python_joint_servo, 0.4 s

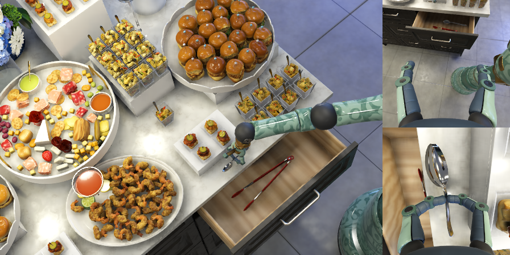R joints 56 42 -12 36 38 -77 62, 479 -488 224, 28 -7 -96, 0 -100 8, 0, tips 0 -6 83, 0 5 85. L joints 54 52 -16 135 -72 86 -100, 285 92 475, 14 -74 -66, -99 -12 -7, 83, tips 0 50 96, 0 -49 97. Torso joints 456. Camera 889 126 1974, -19 -41 -89, -76 63 -13
right.servo_j([0.983, 0.741, -0.205, 0.631, 0.656, -1.348, 1.076])
right.gripper.move(0.000)
right.move_thumb(0.000, -0.006, 0.083)
right.move_index(0.000, 0.005, 0.085)
left.servo_j([0.939, 0.912, -0.277, 2.356, -1.255, 1.503, -1.745])
left.gripper.move(0.083)
left.move_thumb(0.000, 0.050, 0.096)
left.move_index(0.000, -0.049, 0.097)
torso.move(0.456)

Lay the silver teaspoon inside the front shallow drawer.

right.servo_j([0.967, 0.741, -0.201, 0.663, 0.658, -1.360, 1.094])
right.move_thumb(0.000, -0.002, 0.082)
right.move_index(0.000, -0.004, 0.077)
